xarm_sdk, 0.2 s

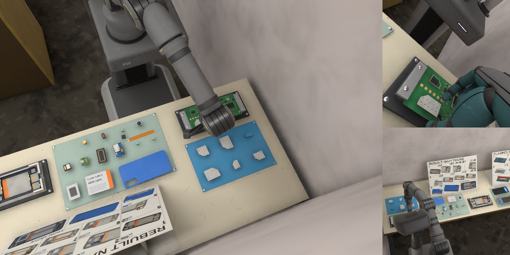R 476 119 54, 10 3 -99, -98 19 -9, 21, tips 13 16 104, 13 63 105, 6 36 62. Base. Camera 789 -75 879, -34 17 -93, 36 93 4
arm.set_servo_cartesian([476.5, 119.3, 53.8, -174.8, 2.7, -100.7])
arm.set_gripper_position(224)
arm.move_thumb(12.7, 15.8, 104.5)
arm.move_index(12.7, 63.1, 105.1)
arm.move_middle(5.7, 36.1, 61.9)
base.move(0.0, 0.0, 0.0)

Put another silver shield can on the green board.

arm.set_servo_cartesian([494.4, 125.7, 66.7, -169.4, 11.1, -119.1])
arm.set_gripper_position(228)
arm.move_thumb(12.8, 15.4, 104.5)
arm.move_index(12.8, 63.3, 105.1)
arm.move_middle(5.7, 36.2, 62.0)
base.move(0.2, 0.2, 0.0)
